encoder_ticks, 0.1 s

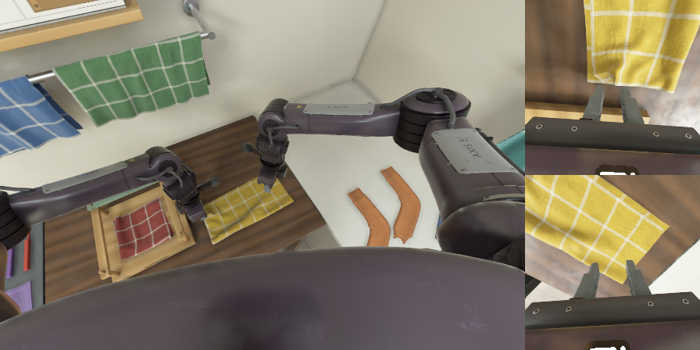R joints 74 24 -100 86 -73 -11 93, 450 -82 880, -4 1 -100, 85 -52 -4, 38. L joints 58 42 -91 97 -69 -27 71, 398 167 830, 0 0 -100, -94 -35 0, 24. Torso joints 834. Base. Head -8 60. Camera 122 -9 1528, 49 -7 -87, -14 -99 0
2891,2323,905,3028,1221,1921,3101,38,2705,2522,1012,3151,1262,1746,2855,24,834,0,0,2048,1958,2732

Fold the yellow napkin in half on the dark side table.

2883,2325,906,3068,1216,1898,3234,38,2700,2521,1009,3143,1271,1745,2845,24,832,0,0,2048,1958,2732
